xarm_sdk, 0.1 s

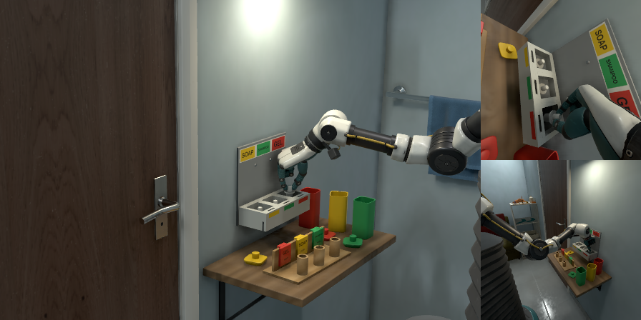R 562 -508 147, 9 -33 -94, 97 24 1, 2, tips 15 33 124, 16 57 125, 7 45 63, -10 43 56, -22 42 51. Base. Camera 523 1442 753, 9 -96 -26, -100 -9 1
arm.set_servo_cartesian([562.1, -507.9, 147.3, 179.5, 20.1, 103.7])
arm.set_gripper_position(19)
arm.move_thumb(15.4, 33.5, 123.8)
arm.move_index(16.0, 56.5, 125.1)
arm.move_middle(6.8, 44.7, 63.2)
arm.move_ring(-10.0, 43.1, 55.8)
arm.move_little(-21.8, 41.5, 51.3)
base.move(0.0, 0.0, 0.0)

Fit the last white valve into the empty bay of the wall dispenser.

arm.set_servo_cartesian([561.4, -508.3, 130.8, 179.4, 20.2, 103.6])
arm.set_gripper_position(0)
arm.move_thumb(16.9, 47.0, 119.1)
arm.move_index(18.0, 44.2, 120.3)
arm.move_middle(6.8, 44.6, 63.0)
arm.move_ring(-10.2, 43.5, 55.6)
arm.move_little(-21.1, 40.7, 52.1)
base.move(0.1, -0.1, 0.0)
